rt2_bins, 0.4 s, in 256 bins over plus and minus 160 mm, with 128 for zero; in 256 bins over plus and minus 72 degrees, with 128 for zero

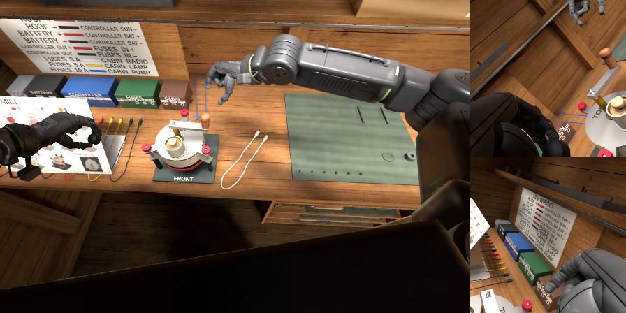R 535 -19 1186, -4 47 -88, 87 46 21, 28, tips 13 11 105, 13 67 105, 5 37 63, -9 34 55, -18 33 50. L 461 297 1152, 25 -18 -95, -77 55 -31, 19, tips 13 -23 104, 19 -55 105, 5 -53 106, -9 -36 47, -18 -35 43. Base. Camera 121 -10 1568, 49 -7 -87, -15 -99 0

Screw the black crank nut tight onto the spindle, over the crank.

0 126 119 83 162 148 101 180 128 129 128 128 128 128 128 128 127 128 128 129 128 128 128 172 74 117 138 142 119 242 128 128 128 128 128 128 128 128 128 128 128 128 128 128 128 128 128 128
